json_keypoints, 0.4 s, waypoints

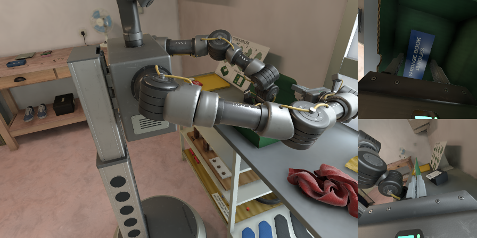R 656 -111 246, -11 99 0, 99 11 -11, 1. L 548 -29 31, -2 18 -98, 99 11 -1, 69. Base. Camera -10 -798 654, 20 83 -53, 96 -28 -7
{"right": {"points": [669.3, -230.2, 245.9, 645.8, -112.1, 247.0, 667.0, -109.8, 244.6]}, "left": {"points": [551.3, -49.7, 149.1, 592.3, -23.6, 30.8, 504.3, -33.5, 31.3]}, "base": [0.0, 0.0, 0.000]}

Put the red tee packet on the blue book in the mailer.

{"right": {"points": [669.1, -231.0, 244.4, 646.4, -112.8, 245.2, 666.2, -110.7, 243.0]}, "left": {"points": [542.2, -7.3, 227.2, 582.6, 13.1, 108.1, 497.6, 3.6, 108.3]}}
